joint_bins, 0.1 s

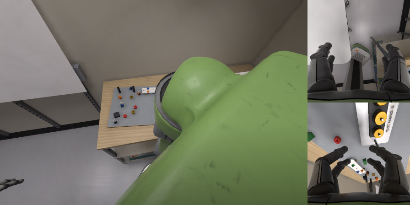R joints 80 -4 61 51 145 137 -46, 228 -624 119, 27 6 -96, -17 99 2, 51, tips 18 -33 146, 18 33 147, -18 30 146, -18 -30 146. L joints 16 -2 72 48 107 163 -148, 514 323 202, 0 0 -100, 52 -85 0, 126, tips 18 74 147, 18 -74 147, -18 -74 147, -18 74 147. Torso joints 806. Base. Head -56 55. Camera 71 -59 783, 32 -48 -82, -83 -56 0

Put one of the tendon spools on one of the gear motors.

118 158 102 111 122 110 156 106 128 128 128 128 128 128 128 128 128 128 128 128 128 128 128 128 128 128 128 255 128 128 128 128 128 128 128 128 128 128 128 128 128 128 128 128 128 128
